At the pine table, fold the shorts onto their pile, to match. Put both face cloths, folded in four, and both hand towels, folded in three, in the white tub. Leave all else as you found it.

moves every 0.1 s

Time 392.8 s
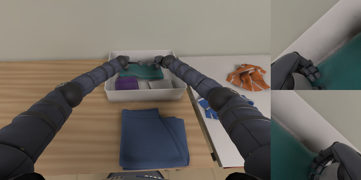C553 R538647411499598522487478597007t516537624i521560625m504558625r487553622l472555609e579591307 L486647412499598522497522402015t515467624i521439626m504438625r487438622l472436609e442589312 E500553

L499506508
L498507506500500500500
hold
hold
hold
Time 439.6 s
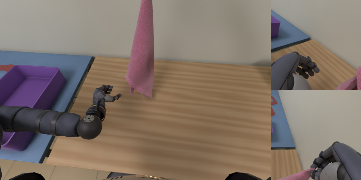C553 R511516352487598515435480573000t515544623i519557625m504549622r487551622l472553609e590527308 L477614333558552563574500432045t515483625i521424625m504423625r487423622l473421609e389586288 E500553

L519508503501497500500t500499500i500501500m500500501e522528503
L520508505501497499500m500501500e523527502
L519508506501498499500e522526500
L517508507501498500500e521525497
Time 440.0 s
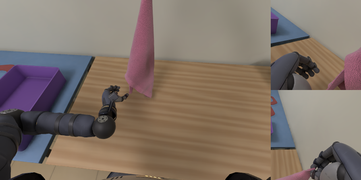C553 R511516352487598515435480573000t515544623i519557625m504549622r487551622l472553609e590527308 L486618336556551566576500435043t515482625i521425625m504425625r487423622l472422609e399597289 E500553

L516509507501498500500t500499500i500501500r500501500l500501500e520523495
L515509509501498499500e518521494
L514509510r500502499l500501500e516519493
L512509511500499500500m500501500l500501500e515517492
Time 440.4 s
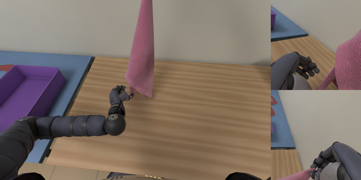C553 R511516352487598515435480573000t515544623i519557625m504549622r487551622l472553609e590527308 L492622340554550568578500437042t515481625i521425625m504425625r487425621l472423609e407607286 E500553

L511509512m500499500r500501500l500501500e514515493
L511510514t500495499i500503500m500501500l500501500e513510498
L511510515t500499500i500501500m500499500r500501500l500501500
L508508512t500496500i500502500m500502500
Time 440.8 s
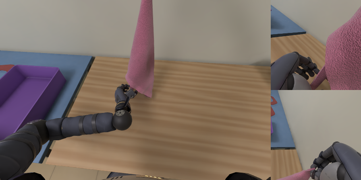C553 R511516352487598515435480573000t515544623i519557625m504549622r487551622l472553609e590527308 L496626345554550568578500437038t516479624i521427625m504425625r487426622l472424609e412611285 E500553

L505505508t499501500i500499500
L502502504
Li500499500
Lt500501500
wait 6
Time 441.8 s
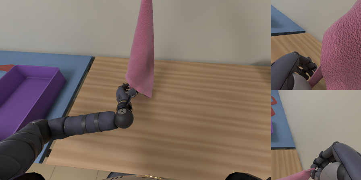C553 R511516352487598515435480573000t515544623i519557625m504549622r487551622l472553609e590527308 L498628348554550568578500437039t515480624i521426625m504427625r487426621l472424609e414611286 E500553

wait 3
Lr500503500l500503500
Lt501494500i500503500m500501500
Lt500497500m500503500
Lt500493499i500504499m500502500
Lt500498500i500504500m500503500r500503500l500504500
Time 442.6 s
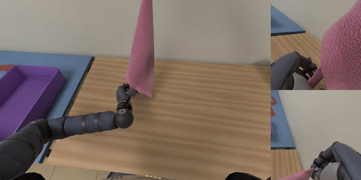C553 R511516352487598515435480573000t515544623i519557625m504549622r487551622l472553609e590527308 L498628348554550568578500437032t515475624i521430625m504429625r487429621l472427609e414611285 E500553

Lt500497500m500501500
Lt501489498i500506499m500503499
Lt500499500i500501500m500501500
L500500500t500494498i500504499m500503499r500503500l500503500
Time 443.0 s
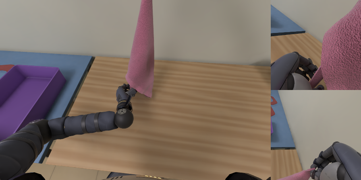C553 R511516352487598515435480573000t515544623i519557625m504549622r487551622l472553609e590527308 L498628348554550568578500437020t516468623i521435625m504431625r488432621l472430609e414611286 E500553

Lt499503502i500501501m500503501
Lt499502501m500504500
Lt500501500i500501500m500500501
Lt501490497i500506498m500502499r500504500l500503500
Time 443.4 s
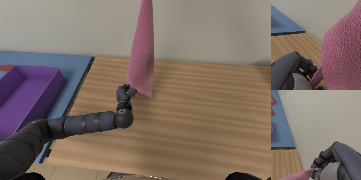C553 R511516352487598515435480573000t515544623i519557625m504549622r487551622l472553609e590527308 L498628348554550568578500437020t515470624i521436625m504435625r488435621l472433609e414611286 E500553

Lt500499500i500501500m499500500
Lt500494498i500504499m500502499r500505500l500505500
Lt501488496i499507498m500504499
Lt502482494i499510497m501506499
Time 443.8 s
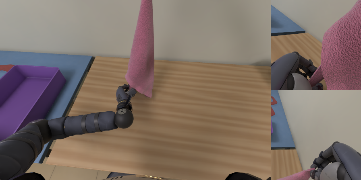C553 R511516352487598515435480573000t515544623i519557625m504549622r487551622l472553609e590527308 L498628348554550568578500437011t515464622i521440624m504436624r488439621l472437609e414611286 E500553

Lt501488496m500504499r500501500
Lt502486494i500509497m500504499r500502500l500502500
Lt502485494i500511497m500504499r500503500l500503500
Lt502484493i500512496m500504499
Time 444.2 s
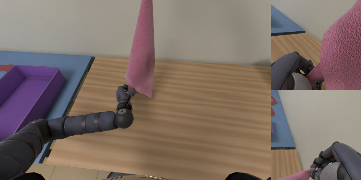C553 R511516352487598515435480573000t515544623i519557625m504549622r487551622l472553609e590527308 L498628348554550568578500437000t516456621i521442624m504442623r488442621l472440609e414611286 E500553

Lt503482492i499514495m500504499r500502500l501502500
Lt503481491i499515494m500505498r500502500l501502500
Lr500502500l500502500
Lt503481491i499516494r500502500l500502500
Lm501505499
Li498517494r500501500l500501500
Lt502480490m500505498r500502500l500501500
Li498517493m500506498l500502500
Li498517493r500502500
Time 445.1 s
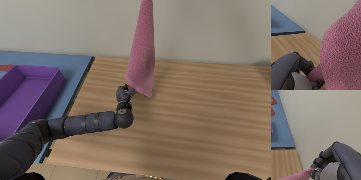C553 R511516352487598515435480573000t515544623i519557625m504549622r487551622l472553609e590527308 L498628348554550568578500437000t516455621i522443625m504444624r488448621l472445609e414611286 E500553

Lt502479490
Li498518493
hold
Lt502478489l500501500
Lm500506498r500501500
hold
Ll500501500
Lt502478489i496518492m501506497r500501500
hold
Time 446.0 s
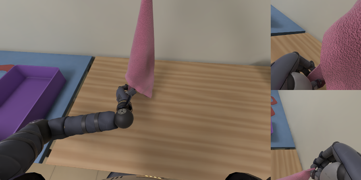C553 R511516352487598515435480573000t515544623i519557625m504549622r487551622l472553609e590527308 L498628348554550568578500437000t517454622i524443626m504446624r488449621l472447609e414611286 E500553

R501500499500498500500 L498500500499503501500
R503500499500496500500 L495499501499506503500i496519492
R504500499500493501500 L492497502499508505500
R504501498501491501500 L490496502498510506500
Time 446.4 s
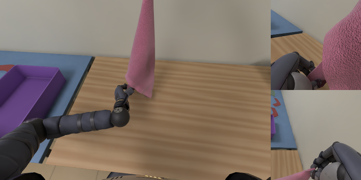C553 R512516351485598514431480569000t515544623i519557625m504549622r487551622l472553609e591528308 L496627348557553563573503432000t517454622i523443626m504445624r488450621l472448609e409609286 E500553

R505502497501491501500 L489495502497511506500e475480503
R505502496500491501500 L488494502498511507500e475478503
R505502496500491502500 L487493501498512507500
R505503497500491502500 L487492501498512506500
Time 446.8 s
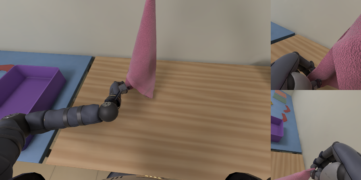C553 R514517350482597513422478559000t515544623i519557625m504549622r487551622l472553609e593532308 L491625348561561551560507420000t517454622i523443626m504445624r488450621l472448609e399600286 E500553

R506503496501491501500 L487491502498511506500
R506504495501491501500 L487490502498511507500
R505504495500490501500 L486490502497512507500
R505505495500490501500 L486489502497512507500
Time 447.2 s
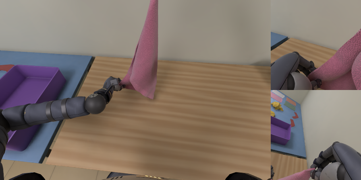C553 R516519348478597511415476547000t515544623i519557625m504549622r487551622l472553609e595536308 L485621349562568538545509411000t516454622i523443626m504445624r488450621l472448609e389590285 E500553

R506505495500491501500 L485488502498511507500l500501500
R506506494500491501500 L485488501498511506500e482471496
R506506494500491501500 L485487501498511506500
R506506494501491501500 L484486502498511507500
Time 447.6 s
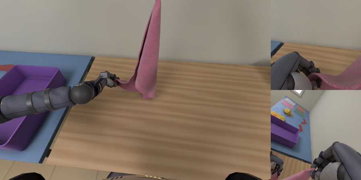C553 R518521346475597508410474535000t515544623i519557625m504549622r487551622l472553609e597540308 L479616349561575526529510405000t516453622i523443626m504445624r488450621l472449609e382578283 E500553

R506507494501490501500 L484487501497512507500
R505507493500490501500 L484486501497512506500
R505507493500491501500 L483485502498511506500
R506508493500491501500 L483485502498511507500
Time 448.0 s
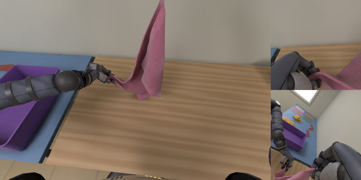C553 R520524343473596506407473523000t515544623i519557625m504549622r487551622l472553609e598545308 L472611349557581514513508401000t516453622i523443626m504445624r488450621l472449609e376567280 E500553

R506508493500491501500 L483485501498512507500
R506508493500491501500 L483485501498511507500
R506509493500490501500 L483484501498510507500
R506510492500489502500 L483484500499508508500
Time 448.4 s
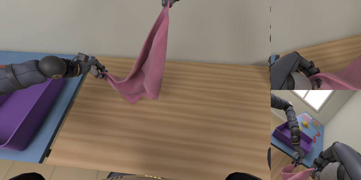C553 R523527340471596502405471510000t515544623i519557625m504549622r487551622l472553609e599549308 L465605349550587503496506400000t516453622i523443626m504445624r488450621l472449609e373559277 E500553

R506512491500488502500 L482483500500506509500
R506514490499488503500 L482481499500505509500m501507497
R506517489499488503500e506515496 L481479499501504510500
R506520488499488503500e505517496 L480478500501504510500
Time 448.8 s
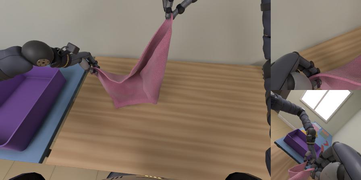C553 R526534335467594496406467491000t514544623i519557625m504549622r487551622l472553609e601556307 L455596349536593499486505401000t517453622i523443626m504445625r488450621l472449609e371554274 E500553

R506522487499488503500e503522496 L479476500501504510500m500507497
R505525486499487503500e504521495 L478475499501504510500
R505527485499487502500e504522494 L478474499500504510500
R505528484499488502500 L478473499500504509500t502478489r500501500
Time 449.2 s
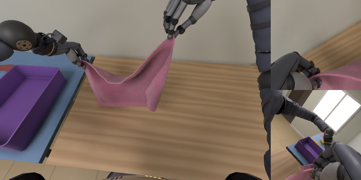C553 R528545329465593488411463474000t514544623i519557625m504549622r487551622l472553609e603566305 L445586349522597499479503402000t516453622i523443626m504446625r488450621l472449609e370549271 E500553

R505529484499488503500 L477472499501504509500
R505530483499487503500 L476471498501504510500i496520492e498489494
R505531482499487502500 L475470498501503510500e499488495
R504530483499488502500 L476471498501503509500e499489495
